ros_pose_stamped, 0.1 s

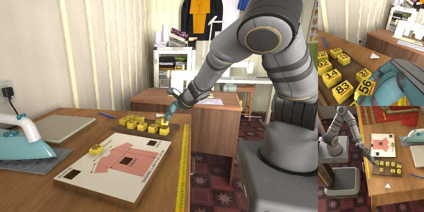R 450 -171 69, 55 11 -83, 20 -98 0, 20, tips 12 17 105, 12 61 105, 6 37 56. Base. Camera 277 535 347, 26 -92 -29, -96 -27 0
pose: {position: {x: 0.4497, y: -0.1714, z: 0.0692}, orientation: {x: -0.952, y: -0.095, z: -0.291, w: 0.028}}
gripper: {position: 0.0197}
thumb: {thumb_x: 0.0124, thumb_y: 0.0168, thumb_z: 0.1046}
index: {index_x: 0.0125, index_y: 0.0613, index_z: 0.1054}
middle: {middle_x: 0.0057, middle_y: 0.0368, middle_z: 0.0559}
base: {forward: 0.0000, left: 0.0000, turn_left: 0.000}

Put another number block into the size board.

pose: {position: {x: 0.4632, y: -0.1089, z: 0.0694}, orientation: {x: -0.950, y: -0.066, z: -0.304, w: 0.020}}
gripper: {position: 0.0051}
thumb: {thumb_x: 0.0127, thumb_y: 0.0234, thumb_z: 0.1037}
index: {index_x: 0.0132, index_y: 0.0559, index_z: 0.1048}
middle: {middle_x: 0.0056, middle_y: 0.0368, middle_z: 0.0558}
base: {forward: 0.0000, left: 0.0001, turn_left: 0.000}
